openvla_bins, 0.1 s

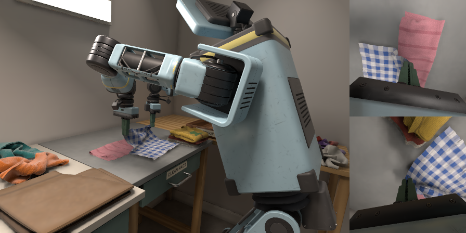R -124 44 1239, -7 98 19, 42 20 -89, 3. L -224 72 1023, -7 98 19, -85 -16 51, 2. Base. Camera 1192, 7 -98 -19

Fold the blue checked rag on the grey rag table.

128 129 128 128 128 128 7 128 128 129 128 128 128 7 128 128 128
